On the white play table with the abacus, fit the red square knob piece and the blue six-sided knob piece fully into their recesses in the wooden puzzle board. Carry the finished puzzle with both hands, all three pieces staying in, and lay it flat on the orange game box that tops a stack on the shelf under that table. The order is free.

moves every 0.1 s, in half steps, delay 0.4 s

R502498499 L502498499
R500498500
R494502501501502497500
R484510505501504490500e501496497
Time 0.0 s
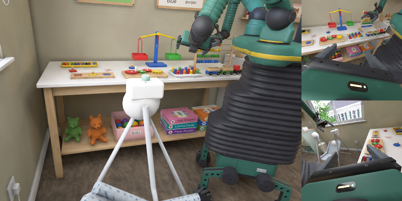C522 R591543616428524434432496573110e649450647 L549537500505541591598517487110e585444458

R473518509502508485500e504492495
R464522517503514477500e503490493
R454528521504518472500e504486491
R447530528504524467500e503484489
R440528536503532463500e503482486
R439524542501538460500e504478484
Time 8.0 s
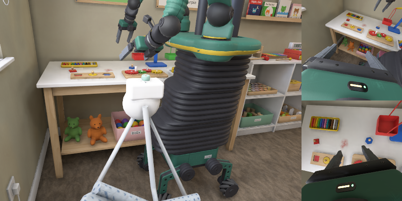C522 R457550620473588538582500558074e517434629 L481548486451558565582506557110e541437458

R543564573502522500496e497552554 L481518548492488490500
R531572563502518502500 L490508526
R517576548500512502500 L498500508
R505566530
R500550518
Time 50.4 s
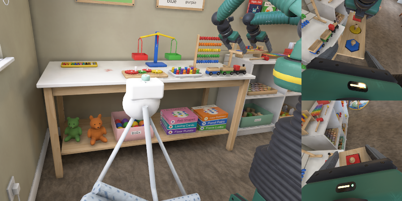C522 R689547605565567536548500412099e696497521 L636547575567564538549500413100e608466482

R501532496e494542497 L500534498e500544502
R501536496e494542499 L501536496e500544502
R501536496e494544499 L501536496e500546502
R503538496e494546499 L500538498e500548502
R503536496e494546499 L500536498e500548502
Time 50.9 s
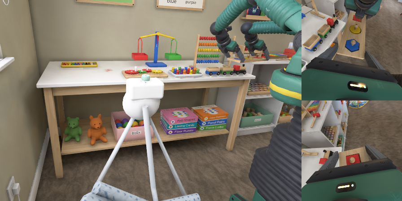C522 R689560605565567536548500412099e696508521 L636560575567564538549500413100e607478483

R501540496e494548499 L500540498e500548502
R501538496e496546499 L500538498e500546502
R503536496e496544499 L500536498e500546502
R503534496e494544499 L500534498e502546502
R501538496e494548499 L500540498e500548502
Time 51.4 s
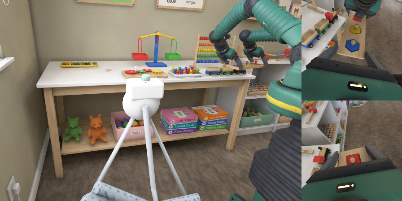C522 R689570605565567536548500412099e696519521 L636570575567564538549500413100e607489483

R500538498e496546499 L500538498e500546502
R500538498e496544499 L500536498e500544502
R503534496e496542499 L501534496e500542502
R503536496e496544499 L501536496e500546502
R501538496e494546499 L500538498e500548502
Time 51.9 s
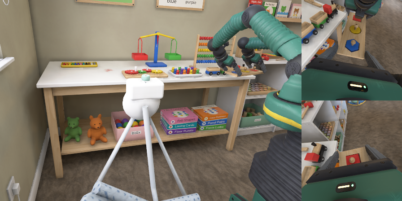C522 R689581604565567536548500412099e696531521 L636581575567564537549500413100e607500483

R501538496e494546499 L500538498e500548502
R501540496e496546499 L500540498e500548502
R502538498e496546499 L500538498e500546502
R502536498e496544499 L500536498e500546502
R501536496e496544499 L500536498e500546502
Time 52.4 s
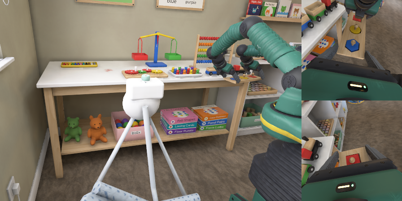C522 R689593604565567536548500412099e696541521 L635593575567564538549500413100e607511482

R501536496e496546499 L500536498e500546502
R501538496e496544499 L500538498e500546502
R502534498e496542499 L500534498e500544502
R500526498e496540497 L500528498e500540500
R501518496e496532497 L500518498e502532498
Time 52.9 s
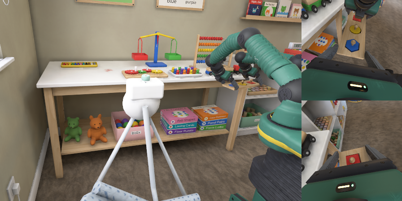C522 R689603604565567536548500412099e696552521 L636603575567564538549500413100e607522483

R501510496 L500510498e500522500
hold
hold
hold
hold
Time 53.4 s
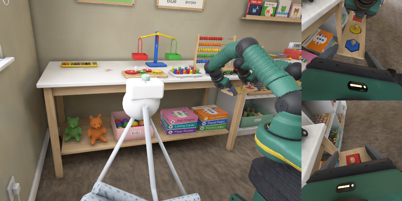C522 R689611604565567536548500412099e696560521 L636611575567564538549500413100e608530482

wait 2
R502498498 L500498498
R502506498e498512500 L500506498e500514502
R503514496e498522500 L500516498e500524502
R501524496e498532500 L500524498e500532502
R500530498e496538499 L500530498e500538502
R500538498e496544499 L500538498e500544502
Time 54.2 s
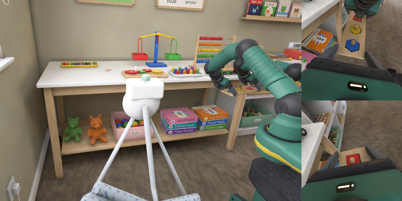C522 R689612605565567536548500412099e696561521 L636612575567564538549500413100e608530482

R500546498e496548499 L500546498e499550504
R501548496e496548499 L500548498e499550504
R503542496e498546500 L500542498e499548504
R502538498e496546499 L500538498e500546502
R500538498e496546499 L500538498e500546502
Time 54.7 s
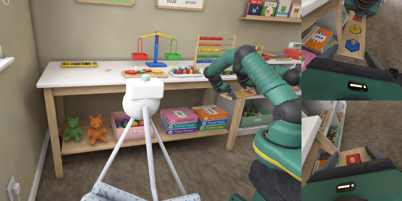C522 R689620604565567536548500412099e696571521 L636621575567564538549500413100e607540482

R500536498e496544499 L500536498e500546502
R500536498e496544499 L500536498e500546502
R500536498e496544499 L500536498e500546502
R501540496e496546499 L500540498e498546502
R501538496e498544500 L500538498e498546502
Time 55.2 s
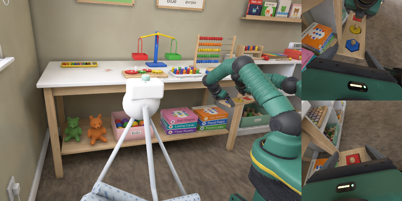C522 R689633604565567536548500412099e696582521 L636633575567564538549500413100e607551483

R502536498e496544499 L500536498e500546502
R502538498e496546499 L500538500e500546502
R500534498e496544499 L500536498e500544502
R500534498e496542499 L500534498e500542502
R500534498e498540500 L500534498e500542502
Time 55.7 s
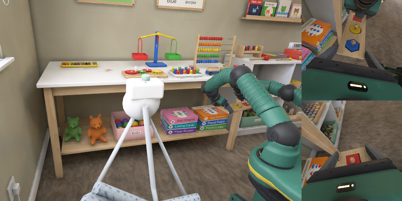C522 R689643604565567536548500412099e696593521 L636644575567564538549500413100e607562483

R502536498e498540500 L500534498e500544502
R500536498e496542499 L500534498e500544502
R500532498e496542499 L500534498e500544502
R500536498e496544499 L500536498e500546502
R500540498e498546500 L500540500e500548502
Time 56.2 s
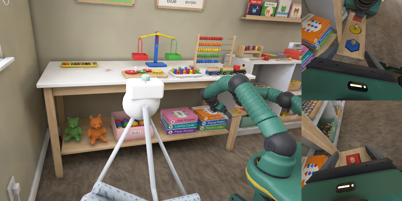C522 R689654604565567536548500412099e696603521 L636654575567564538549500413100e607572483

R500540498e498546500 L500540500e500546502
R500534498e498542500 L500534498e500542502
R500532498e498540500 L500532498e500540500
R500534498e498540500 L500534498e500544502
R500536498e498542500 L500536498e500546502
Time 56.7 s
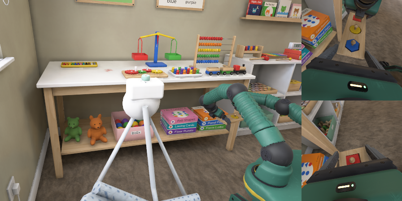C522 R689665604565567536548500412099e696614521 L636665575567564538549500413100e607583483

R500538498e498546500 L500540498e498546502
R500536498e498544500 L500536498e500544502
R502536498e498542500 L500534500e500544502
R502530498e498538500 L500530500e500542500
R500522498e498536500 L500522500e500538498
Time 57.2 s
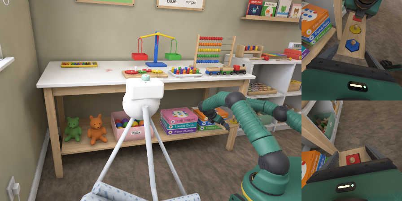C522 R689675604565567536548500412099e696625521 L636675575567564538549500413100e607594483

R500512498e498526500 L500514498e500526498
R500504498 L500504498
hold
hold
hold
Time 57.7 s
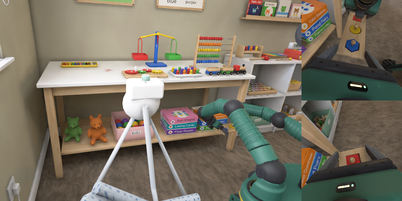C522 R689684604565567536548500412099e696634521 L636684575567564537549500413100e608603482

hold
hold
Le484506498
L500498498e461510492
Le445514488
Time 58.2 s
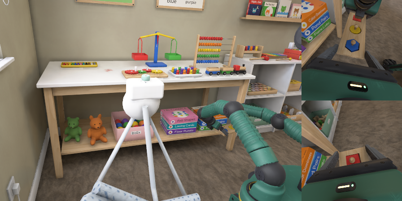C522 R689684604565567536548500412099e696634521 L636684575567564538549500413100e608603482

Le443520487
Le443526487
Le445530488
Le447532488
Le449538490
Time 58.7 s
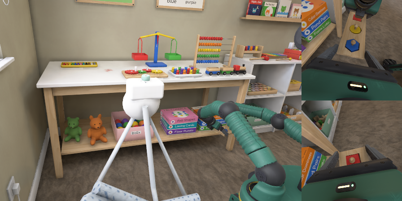C522 R689684604565567536548500413099e696634521 L636685575566565537549500413100e599605479

Le453542491
Le457546491
L500496500503500496500e459550492
Le463552492
Le467552493
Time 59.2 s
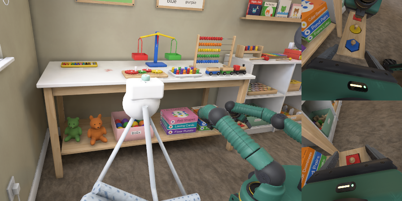C522 R689684604565567536548500412099e696634521 L636685575566565537549500413100e586612476

Le469558493
L502496498e474562498
Le478566497
Le482572497
L500494500e490562500
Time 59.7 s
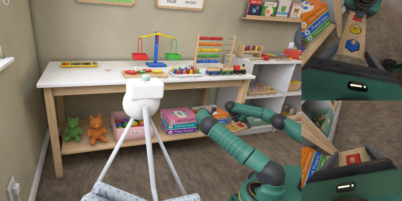C522 R689684604565567536548500412099e696634521 L636684575566565538549500413100e577624474

L500496500e497536504
hold
hold
hold
hold
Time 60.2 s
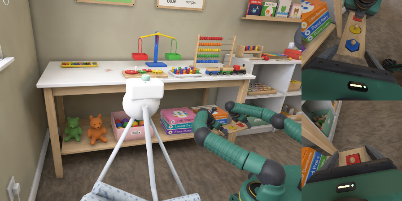C522 R689684604565567536548500412099e696634521 L636684575567564538549500413100e573637473

hold
Re500512502
hold
Re504522503
hold
hold
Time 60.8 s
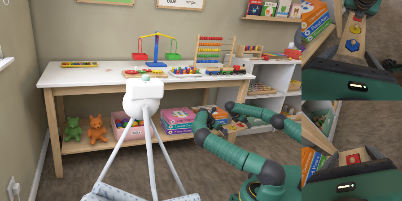C522 R689684604566566536548500412099e696635521 L636684575567564538549500413100e573637473

hold
hold
hold
Re500512500
hold
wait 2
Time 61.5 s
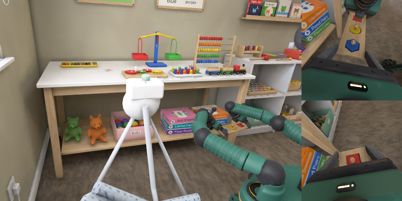C522 R689684604566566536548500412099e697637522 L636684575567564538549500413100e573637473

hold
B501500500
B507500500
B519500500
B531500500
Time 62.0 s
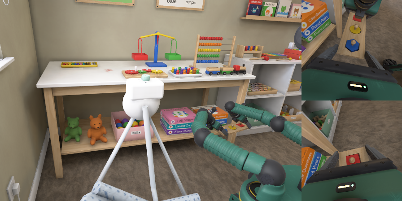C522 R689684604566566536548500412099e697638522 L636684575567564538549500413100e573637473

B542500500
B551501500
B558501500
B562501500
B564500500
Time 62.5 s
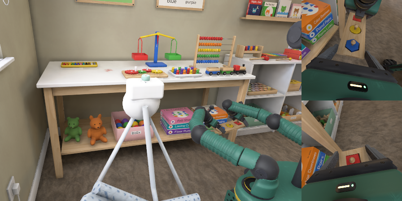C522 R685684616565566536548500412099e693638534 L632684587567564538549500413100e569637485

B563500500
B559500500
B553501500
B544501500
B534500500
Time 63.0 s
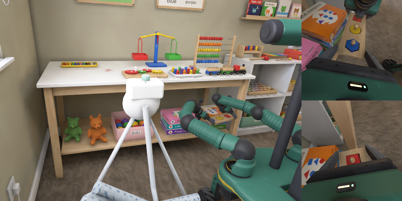C522 R674684648566567536548500412099e682638566 L621685619567564538549500413100e559637516

B522500500
B511500500
B510499498
B522497494
B537496490
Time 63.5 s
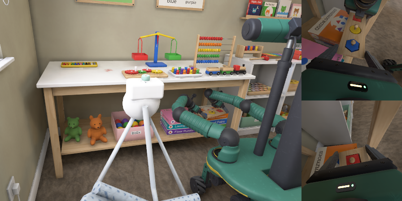C522 R667684669566567536548500412099e675638586 L614685640567564538549500413100e552637537

B544495489
B543495489
B535496491
B520498495
hold
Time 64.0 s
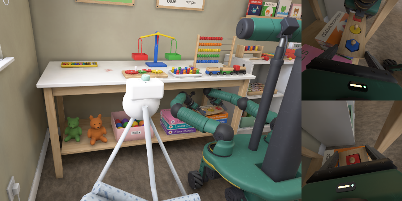C522 R669684683566566534546500411099e675638600 L615685655568564536547500412100e550637554

hold
hold
hold
hold
hold
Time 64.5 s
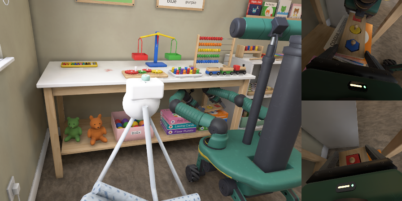C522 R671684692567567533544500410099e675638610 L616684665568564535545500411100e549637565

R500502498 L500502498
R500508498 L500508498
R500510498 L500512500
R502510498 L500510500
R500510498 L500510500
R500510498 L500508498
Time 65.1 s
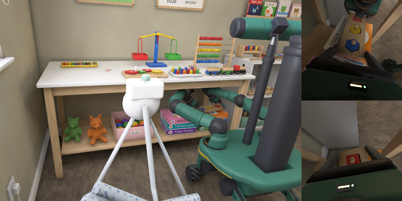C522 R670685692567566533545500410099e675639610 L616686665568564535546500411100e549638565

L500504498
hold
hold
hold
L500498500
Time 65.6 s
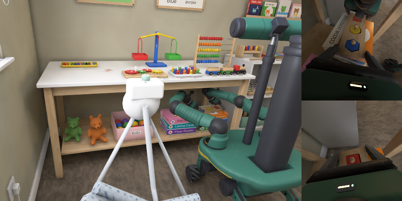C522 R670689692567567533544500410099e675641610 L616688665569564535545500411100e549639565

R500496498500500500510 L500496498500500500510
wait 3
R502496498
hold
R502494498 L500494500
R500482498 L500482500
R500466498502500498500 L502472500
